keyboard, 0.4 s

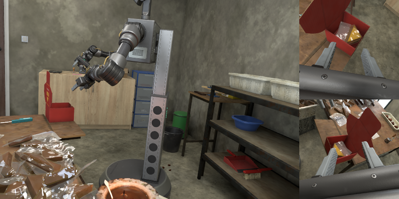R -546 165 1816, -12 43 -89, -80 -57 -17, 54. L -447 272 1506, -65 62 44, 56 0 83, 55. Base. Camera 522, 2 19 98, 99 -10 0

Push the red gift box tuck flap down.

R> a1 s1 L> s1 B 97 7 8.6
